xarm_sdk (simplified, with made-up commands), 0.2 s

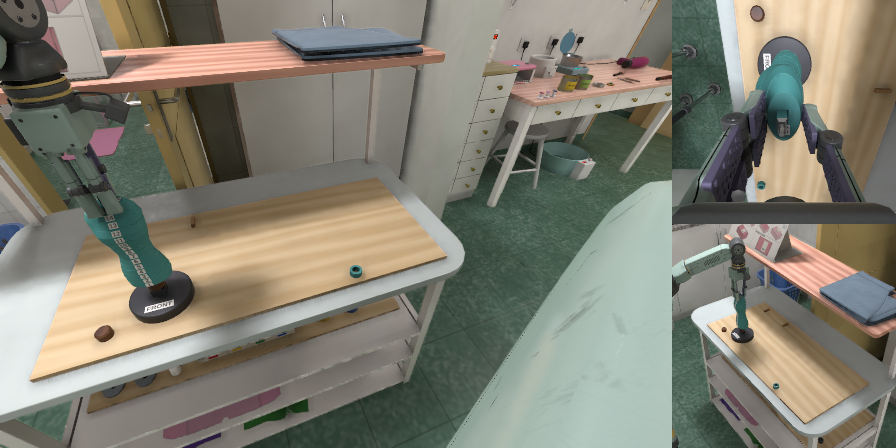R 750 -55 272, -1 0 -100, 92 -38 -1, 33. Base. Head -43 40. Camera 218 -58 544, 56 -52 -64, -68 -73 0
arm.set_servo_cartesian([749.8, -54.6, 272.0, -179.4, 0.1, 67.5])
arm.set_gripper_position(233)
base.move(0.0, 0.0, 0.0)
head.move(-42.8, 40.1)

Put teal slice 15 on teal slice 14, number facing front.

arm.set_servo_cartesian([749.9, -54.6, 271.0, -179.4, 0.1, 67.5])
arm.set_gripper_position(340)
base.move(0.1, 0.1, 0.0)
